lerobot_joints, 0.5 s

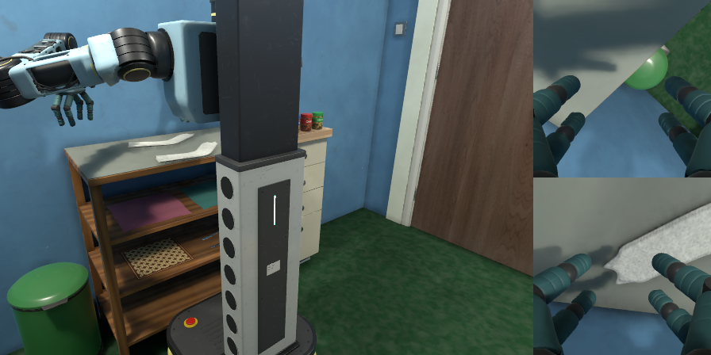R joints 81 27 -82 72 82 -91 -55, 561 -142 881, -1 0 -100, -16 99 1, 49, tips 19 -33 131, 19 32 131, -19 32 131, -19 -32 131. L joints 59 62 -48 106 80 -106 -9, 461 308 941, 1 -2 -100, -68 73 -2, 69, tips 19 43 131, 19 -42 131, -19 -42 131, -19 42 131. Torso joints 648. Base. Camera -754 505 1147, 73 -59 -35, -62 -78 1
{"right_j1.pos": 81.2, "right_j2.pos": 27.1, "right_j3.pos": -82.2, "right_j4.pos": 72.2, "right_j5.pos": 82.0, "right_j6.pos": -91.4, "right_j7.pos": -54.6, "right_grip.pos": 44, "right_thumb_x.pos": 18.6, "right_thumb_y.pos": -32.9, "right_thumb_z.pos": 131.0, "right_index_x.pos": 18.6, "right_index_y.pos": 32.4, "right_index_z.pos": 130.6, "right_middle_x.pos": -18.6, "right_middle_y.pos": 32.4, "right_middle_z.pos": 130.6, "right_ring_x.pos": -18.6, "right_ring_y.pos": -32.4, "right_ring_z.pos": 130.6, "left_j1.pos": 58.9, "left_j2.pos": 61.6, "left_j3.pos": -47.6, "left_j4.pos": 106.2, "left_j5.pos": 80.0, "left_j6.pos": -106.3, "left_j7.pos": -9.4, "left_grip.pos": 62, "left_thumb_x.pos": 18.6, "left_thumb_y.pos": 42.8, "left_thumb_z.pos": 131.1, "left_index_x.pos": 18.6, "left_index_y.pos": -42.5, "left_index_z.pos": 130.8, "left_middle_x.pos": -18.6, "left_middle_y.pos": -42.4, "left_middle_z.pos": 130.8, "left_ring_x.pos": -18.6, "left_ring_y.pos": 42.5, "left_ring_z.pos": 131.2, "t1.pos": 648.5, "forward.pos": 0.0, "left.pos": 0.0, "turn_left.pos": 0.0}

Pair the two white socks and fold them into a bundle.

{"right_j1.pos": 79.9, "right_j2.pos": 22.5, "right_j3.pos": -82.9, "right_j4.pos": 65.7, "right_j5.pos": 80.3, "right_j6.pos": -88.6, "right_j7.pos": -57.5, "right_grip.pos": 44, "right_thumb_x.pos": 18.5, "right_thumb_y.pos": -33.4, "right_thumb_z.pos": 130.7, "right_index_x.pos": 18.6, "right_index_y.pos": 33.0, "right_index_z.pos": 130.6, "right_middle_x.pos": -18.6, "right_middle_y.pos": 33.0, "right_middle_z.pos": 130.6, "right_ring_x.pos": -18.6, "right_ring_y.pos": -33.0, "right_ring_z.pos": 130.6, "left_j1.pos": 59.7, "left_j2.pos": 61.3, "left_j3.pos": -48.7, "left_j4.pos": 104.9, "left_j5.pos": 80.8, "left_j6.pos": -106.2, "left_j7.pos": -49.6, "left_grip.pos": 62, "left_thumb_x.pos": 18.6, "left_thumb_y.pos": 43.1, "left_thumb_z.pos": 131.1, "left_index_x.pos": 18.6, "left_index_y.pos": -42.8, "left_index_z.pos": 130.8, "left_middle_x.pos": -18.6, "left_middle_y.pos": -42.8, "left_middle_z.pos": 130.8, "left_ring_x.pos": -18.6, "left_ring_y.pos": 42.7, "left_ring_z.pos": 131.2, "t1.pos": 648.5, "forward.pos": 0.0, "left.pos": -0.1, "turn_left.pos": 0.0}
